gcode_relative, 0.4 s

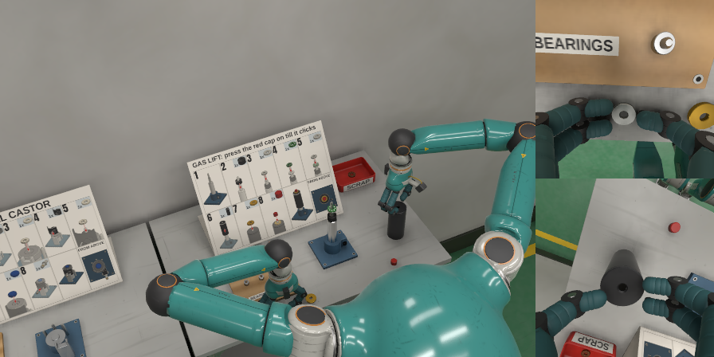R 459 -204 124, 0 -1 -100, -43 90 -1, 34, tips 0 -26 130, 12 25 131, -12 25 131. L 349 201 1, -1 0 -100, -1 -100 0, 22, tips 0 20 130, 12 -19 131, -12 -20 130. Base. Camera -588 490 1404, 70 -21 -68, -36 -93 -8

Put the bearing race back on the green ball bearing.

T1 G91 G1 X0.0 Y0.0 Z0.0 A0.0 B0.0 C0.0 S56.6
T1 M100 (thumb) 0.0 -4.7 4.0
T1 M100 (index) 0.0 3.5 3.5
T1 M100 (middle) 0.0 4.0 3.5
T2 G91 G1 X0.0 Y0.0 Z0.0 A0.0 B0.0 C0.0 S15.4
T2 M100 (thumb) 0.0 2.1 -0.4
T2 M100 (index) 0.0 0.4 -0.3
T2 M100 (middle) 0.0 3.7 0.0
